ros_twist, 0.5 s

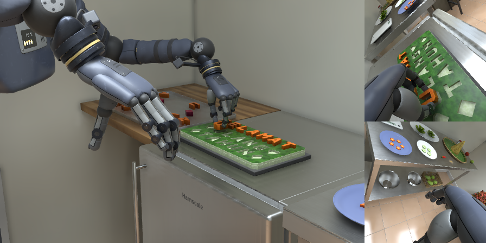R 473 -387 251, 0 0 -100, 100 0 0, 96, tips 15 -12 123, 21 106 124, 4 106 125, -13 107 122, -28 104 102. L 495 363 56, 0 -1 -100, -72 69 0, 13, tips 15 -29 124, 15 -67 125, 7 -45 63, -10 -42 56, -22 -42 51. Base. Camera 697 -1068 510, -20 93 -30, 98 21 -2

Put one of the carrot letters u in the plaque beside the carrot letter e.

right_twist: {linear: {x: 0.000, y: 0.000, z: 0.000}, angular: {x: 0.00, y: 0.00, z: 0.00}}
right_gripper: {position: 0.096}
right_thumb: {thumb_x: 0.000, thumb_y: 0.000, thumb_z: 0.000}
right_index: {index_x: 0.000, index_y: 0.000, index_z: 0.000}
right_middle: {middle_x: 0.000, middle_y: 0.000, middle_z: 0.000}
right_ring: {ring_x: 0.000, ring_y: 0.000, ring_z: 0.000}
right_little: {little_x: 0.000, little_y: 0.000, little_z: 0.000}
left_twist: {linear: {x: -0.001, y: 0.000, z: -0.022}, angular: {x: 0.00, y: 0.00, z: 0.00}}
left_gripper: {position: 0.000}
left_thumb: {thumb_x: 0.000, thumb_y: 0.000, thumb_z: 0.000}
left_index: {index_x: 0.000, index_y: 0.000, index_z: 0.000}
left_middle: {middle_x: 0.000, middle_y: 0.000, middle_z: 0.000}
left_ring: {ring_x: 0.000, ring_y: 0.000, ring_z: 0.000}
left_little: {little_x: 0.000, little_y: 0.000, little_z: 0.000}
cmd_vel: {linear: {x: 0.000, y: 0.000}, angular: {z: 0.000}}
